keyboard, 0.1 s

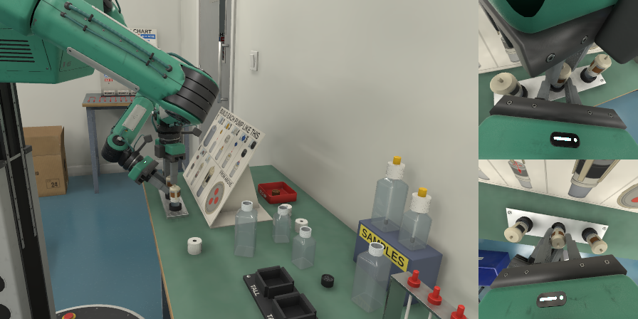R -204 423 1075, 0 100 -1, 62 -1 -78, 30. L -213 457 1076, 81 58 -9, -11 0 -99, 27. Base. Camera 1280, 1 31 95, 100 -3 0

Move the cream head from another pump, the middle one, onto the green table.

R> r1 x10 L> r1 x27
